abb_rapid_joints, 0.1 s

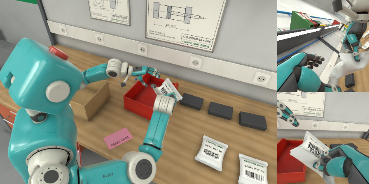R joints 72 1 -51 69 -125 59 -124, 437 124 254, -13 69 -71, 98 19 1, 0, tips 12 26 83, 18 32 82, 4 28 83, -6 28 37, -14 27 34. L joints 30 62 -11 118 56 -39 20, 410 193 298, 62 -28 -73, -69 24 -68, 56, tips 10 2 82, 14 -64 83, 3 -64 83, -8 -65 80, -18 -64 70. Torso joints 467. Camera 175 -374 777, 22 72 -66, 95 -30 -1
T_ROB_R: MoveAbsJ [71.5,1.0,-50.8,68.6,-125.0,58.5,-123.7], vmax, fine, tool0;
T_ROB_R: g_MoveTo 0.0;
T_ROB_R: Set_thumb [11.8,25.7,83.0];
T_ROB_R: Set_index [17.7,31.8,82.5];
T_ROB_R: Set_middle [3.8,28.2,82.7];
T_ROB_R: Set_ring [-6.3,28.0,37.1];
T_ROB_R: Set_little [-14.0,27.4,33.9];
T_ROB_L: MoveAbsJ [30.3,62.2,-11.2,118.4,56.1,-39.2,20.0], vmax, fine, tool0;
T_ROB_L: g_MoveTo 55.9;
T_ROB_L: Set_thumb [10.1,1.8,81.8];
T_ROB_L: Set_index [13.9,-64.0,83.0];
T_ROB_L: Set_middle [2.7,-64.1,82.6];
T_ROB_L: Set_ring [-8.1,-64.6,80.2];
T_ROB_L: Set_little [-17.9,-64.2,70.0];
Set_torso [467.2];

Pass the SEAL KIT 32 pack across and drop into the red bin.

T_ROB_R: MoveAbsJ [71.7,0.0,-51.1,67.2,-125.4,57.8,-123.3], vmax, fine, tool0;
T_ROB_R: g_MoveTo 0.4;
T_ROB_R: Set_thumb [11.7,43.7,75.4];
T_ROB_R: Set_index [11.9,22.6,78.1];
T_ROB_R: Set_middle [2.8,21.3,78.6];
T_ROB_R: Set_ring [-6.3,28.1,36.8];
T_ROB_R: Set_little [-13.6,26.7,33.9];
T_ROB_L: MoveAbsJ [33.7,66.2,-14.5,111.5,69.0,-31.2,3.7], vmax, fine, tool0;
T_ROB_L: g_MoveTo 56.3;
T_ROB_L: Set_thumb [10.0,1.8,81.7];
T_ROB_L: Set_index [13.9,-64.5,83.2];
T_ROB_L: Set_middle [2.7,-64.2,82.6];
T_ROB_L: Set_ring [-8.2,-64.5,80.2];
T_ROB_L: Set_little [-18.0,-64.9,70.1];
